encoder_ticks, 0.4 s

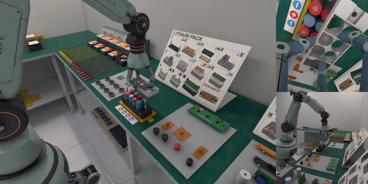R joints 2 10 106 0 52 -1, 429 -16 124, 0 -1 -100, 100 -2 0, 54, tips 0 -23 146, 36 21 146, -35 20 147. Torso joints 178. Base. Camera 73 -491 490, 48 67 -57, 79 -62 -5
2069,2163,3260,2046,2645,2039,54,0,-23,146,36,21,146,-35,20,147,178,0,0,2048

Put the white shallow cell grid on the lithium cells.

2073,2157,3270,2054,2642,2031,39,0,-18,144,25,17,144,-24,16,144,178,0,0,2048
